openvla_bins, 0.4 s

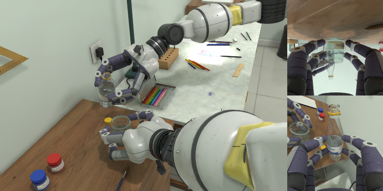R -138 -16 970, -73 68 -9, -67 -69 28, 52, tips 29 -39 234, 29 38 234, -29 39 234, -29 -40 234. L -71 126 881, -50 -2 86, -80 38 -46, 76, tips 29 52 234, 29 -50 235, -29 -50 235, -29 51 235. Camera 653, -6 -82 -57

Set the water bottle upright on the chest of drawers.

122 121 136 82 147 123 47 128 128 128 128 128 128 128 128 128 128 128 128 129 128 126 128 128 128 164 128 139 128 128 117 128 128 115 128 128 139 128
